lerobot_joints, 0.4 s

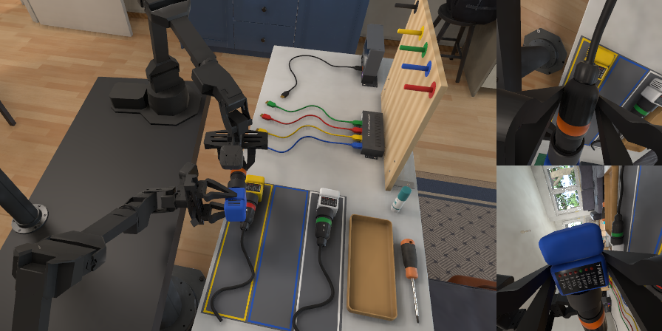R joints 83 48 81 -98 84 34, 326 30 153, 100 4 4, 5 -9 -99, 52. L joints 50 13 97 1 64 -39, 330 137 150, 5 -9 -99, 100 1 5, 37. Camera 399 -417 847, -5 63 -78, 100 8 0
{"right_j1.pos": 82.8, "right_j2.pos": 48.1, "right_j3.pos": 81.1, "right_j4.pos": -97.9, "right_j5.pos": 84.2, "right_j6.pos": 34.4, "right_grip.pos": 79, "left_j1.pos": 50.5, "left_j2.pos": 13.1, "left_j3.pos": 97.3, "left_j4.pos": 1.1, "left_j5.pos": 63.6, "left_j6.pos": -39.3, "left_grip.pos": 57}

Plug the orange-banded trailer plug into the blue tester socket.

{"right_j1.pos": 82.8, "right_j2.pos": 48.1, "right_j3.pos": 81.1, "right_j4.pos": -98.4, "right_j5.pos": 83.6, "right_j6.pos": 34.4, "right_grip.pos": 64, "left_j1.pos": 50.5, "left_j2.pos": 13.1, "left_j3.pos": 97.3, "left_j4.pos": 1.9, "left_j5.pos": 63.4, "left_j6.pos": -39.3, "left_grip.pos": 42}
